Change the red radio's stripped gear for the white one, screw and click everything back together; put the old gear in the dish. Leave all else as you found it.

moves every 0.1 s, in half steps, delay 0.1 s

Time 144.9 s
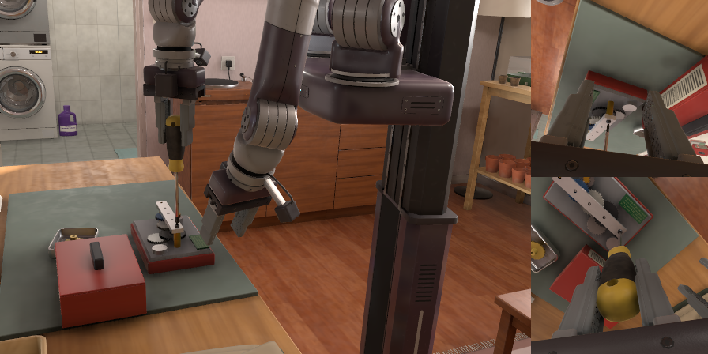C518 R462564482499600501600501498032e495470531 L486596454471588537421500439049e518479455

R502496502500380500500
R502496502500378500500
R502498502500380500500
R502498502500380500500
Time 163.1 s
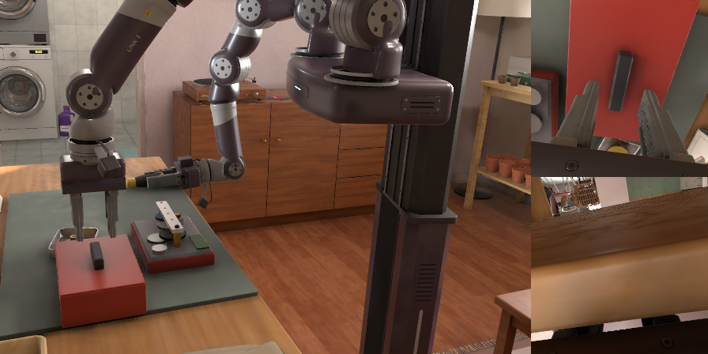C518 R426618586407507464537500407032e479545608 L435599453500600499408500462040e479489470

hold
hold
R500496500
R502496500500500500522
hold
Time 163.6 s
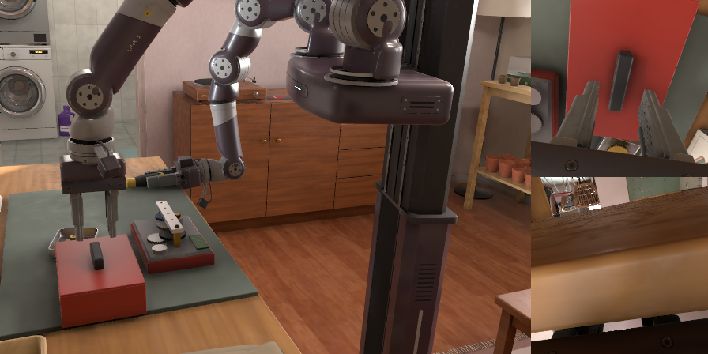C518 R426618586407507464536500407032e479545608 L435599453500600499408500462040e480489470

R502496498500500500500
hold
R502498500
hold
hold
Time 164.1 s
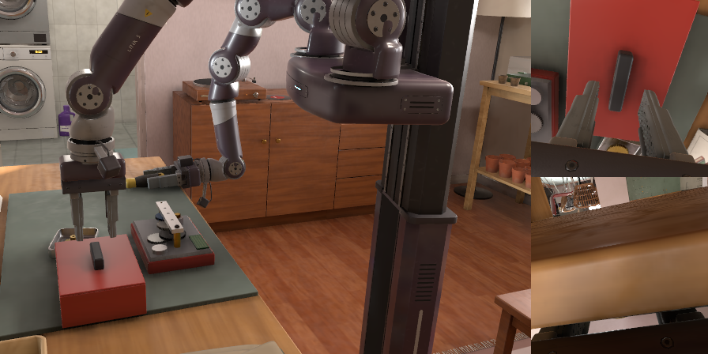C518 R426618586407508464537500407054e479545608 L435599453500600499408500462040e479489470

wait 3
R502498498
hold
R502498498
hold
hold
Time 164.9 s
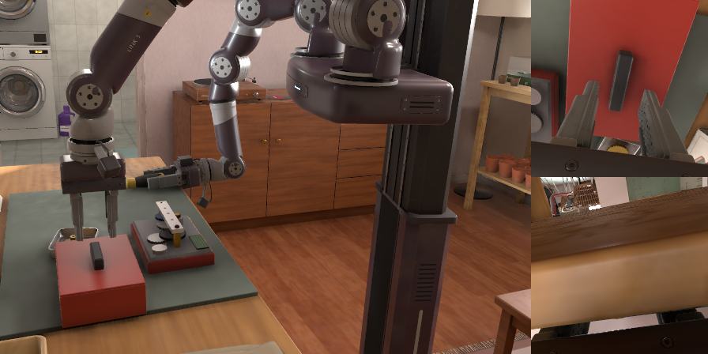C518 R426618586407508464537500407054e479545608 L435599453500600499408500462040e479489470

R515488505 L502512498
R531474510 L502528498
R538460515 L502534498502500500500
R544448516 L502532500
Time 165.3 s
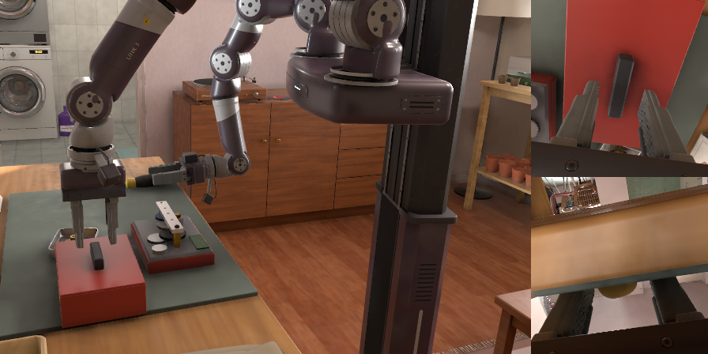C518 R431613588407508464536500407054e480540612 L435604453500600500407500462040e478493469

R548434517 L502528500
R548424517 L502524500500500502460
R540432513 L502514500
R529450509
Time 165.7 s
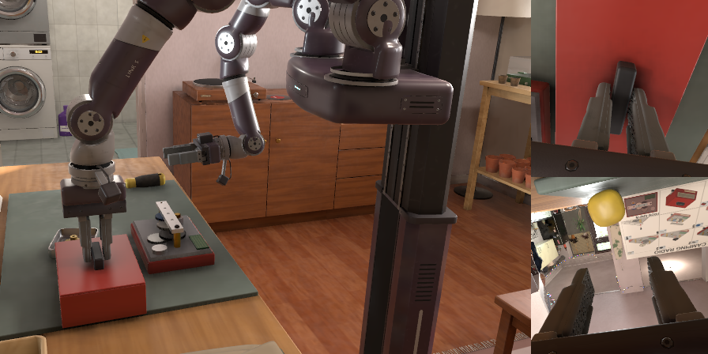C518 R440601591407509464536500407054e482531619 L435609453500600500407500462015e478497469

R515472505
hold
hold
hold
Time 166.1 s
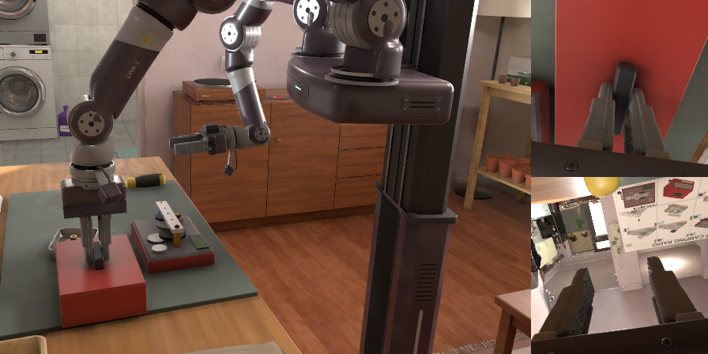C518 R443596592407508464536500407054e484525623 L435609453500600500407500462015e478497469

L502490498
L502476498
L500458500
L504444501
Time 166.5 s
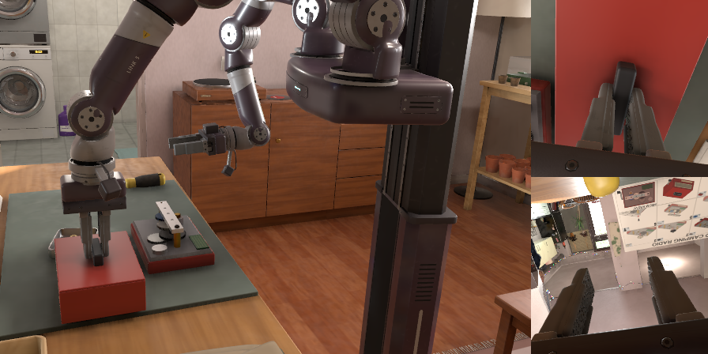C518 R442597592407508464537500407054e484525623 L435606453500600500407500462015e478495469

L504432501
L505424505
L514424523
L530432548
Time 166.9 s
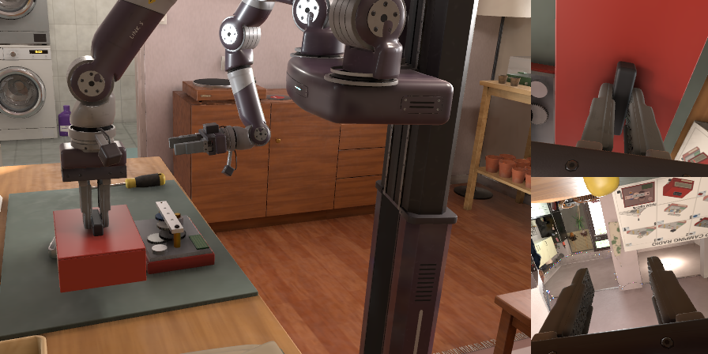C518 R442596592407508464537500407054e484525623 L436590455499600500408499462015e482481471

L547460577
L560488600
L564502611
L564502611
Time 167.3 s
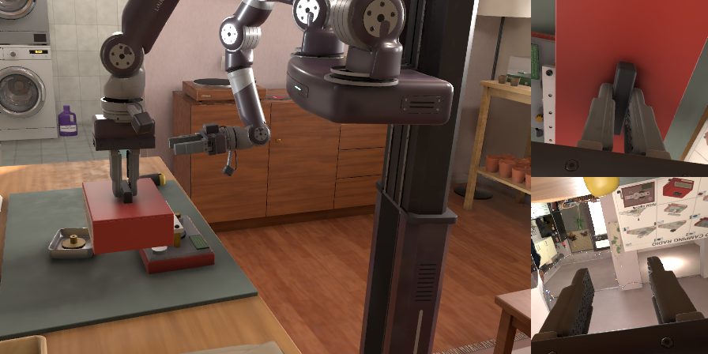C518 R442596592407508464537500407054e484525623 L445586471499600499408499462015e487472479

L561502604
L556504595
L543512568
L528516539
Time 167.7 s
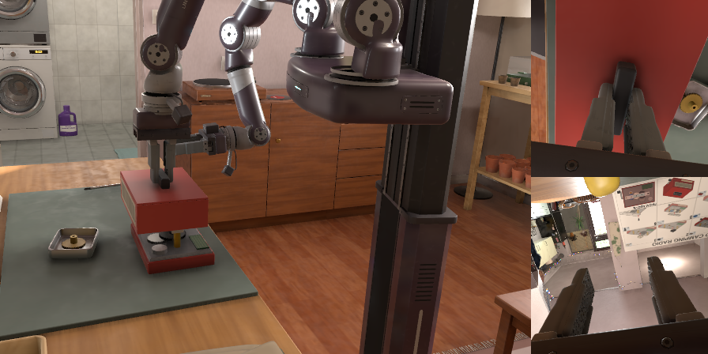C518 R442596592407508464537500407054e484525623 L456587492499600499408499462015e491467492

L513512517
hold
hold
hold
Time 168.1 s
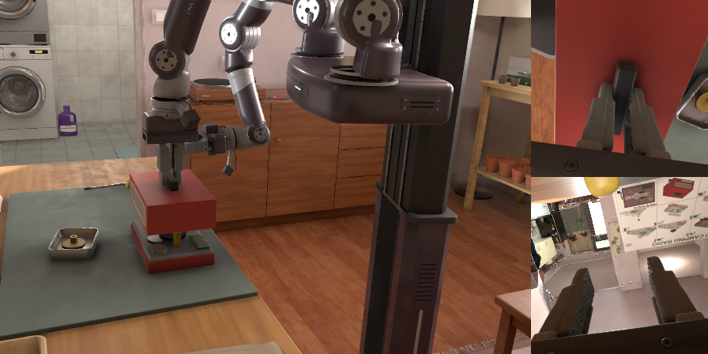C518 R442597592407508464537500407054e484525623 L458589496500600500407500462015e491469495

hold
L502500500
L502504500
L502506498
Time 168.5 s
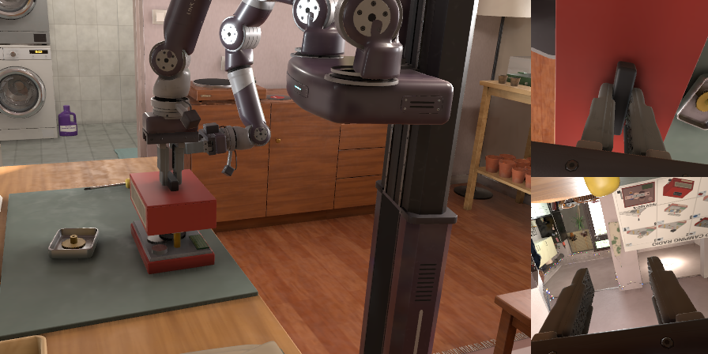C518 R442596592407508464537500407054e484525623 L458589496500600500407500462015e491469495

L502508498
L502510498
L502510498
L502508498
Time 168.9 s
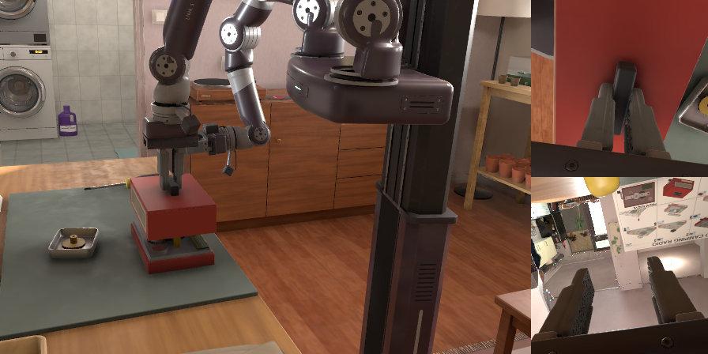C518 R442596592407508464537500407054e484525623 L459592496500600500407500462015e490470495

L502508498
L502508500
L502508500
L502508498
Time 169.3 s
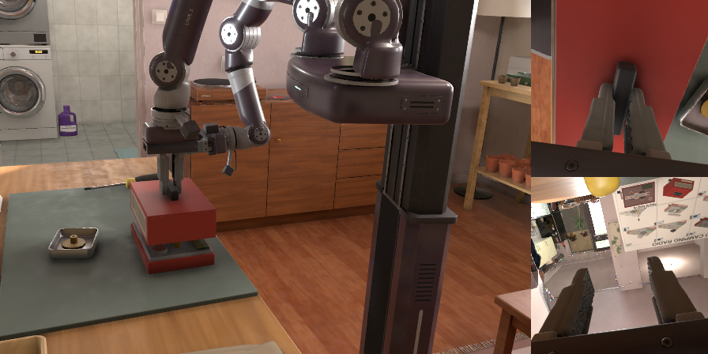C518 R442596592407508464537500407054e484525623 L458594496500600500407500462015e489473495

L502508498
L502510498
L502510498
L502508498
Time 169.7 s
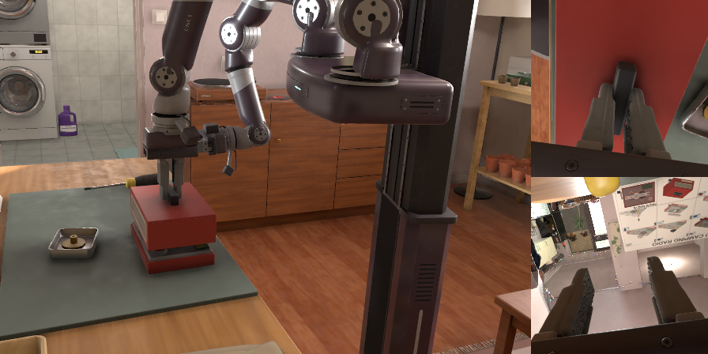C518 R442596592407508464537500407054e484525623 L459597496500600500407500462015e488474495

L502508498
L502508500
L502508500
L502508498
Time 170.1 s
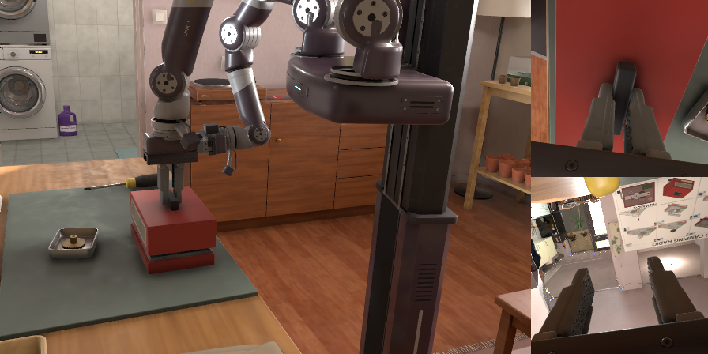C518 R442596592407508464537500407054e484525623 L458599496500600500407500462015e487476495

L502508498
L502508498
L502508498
L502508498
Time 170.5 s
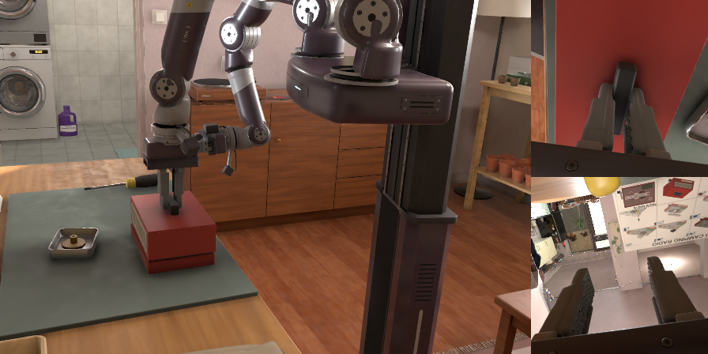C518 R442596592407508464537500407054e484525623 L458602496499600500407499462015e486478495

L502508498500500498500
L502512498
L502518498
L502522498
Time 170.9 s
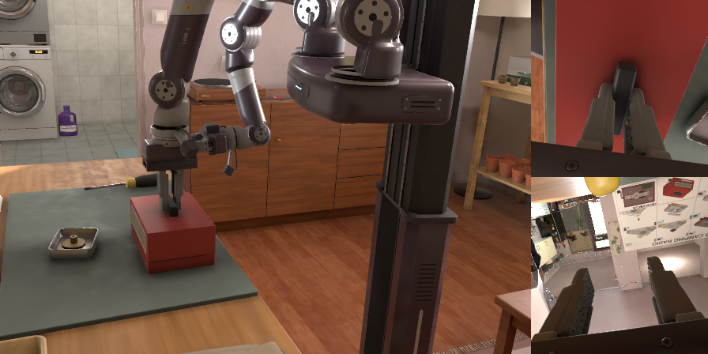C518 R443596592407508464537500407054e484525623 L458602496500600500408500462015e485479495

L502526498
L500500498
hold
L500500498
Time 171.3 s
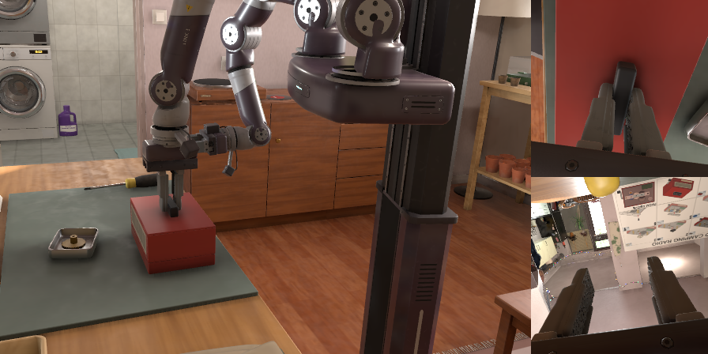C518 R443597592407508464537500407054e484525623 L458602496500600500407500462015e485480495

hold
hold
hold
hold
L504496499
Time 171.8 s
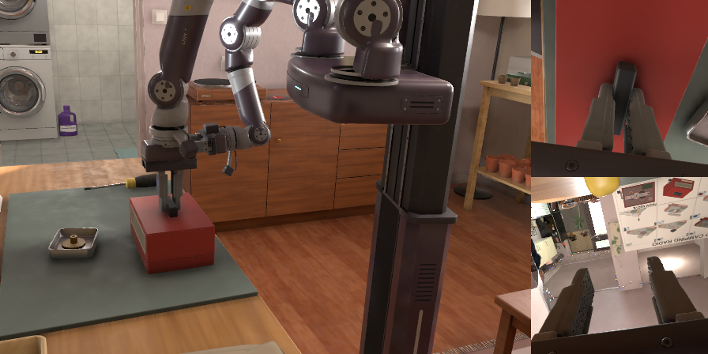C518 R442596592407508464537500407054e484525623 L458602496500600500407500462015e485479495

L506492499
hold
hold
L500492500
hold
